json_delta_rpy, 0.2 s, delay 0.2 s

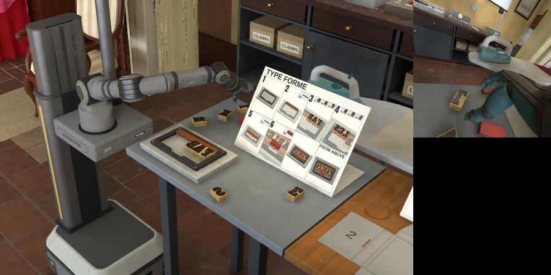R 441 429 79, -29 27 -92, 58 81 6, 63, tips 13 1 105, 18 77 105, 3 77 105. Base. Camera 1615 -942 1044, -60 59 -53, 70 71 0

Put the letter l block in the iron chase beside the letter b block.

{"arm": {"position": {"x": -0.3, "y": 1.8, "z": -4.4}, "rotation": {"roll": -0.1, "pitch": 0.3, "yaw": 1.1}, "grip": 0.78}}
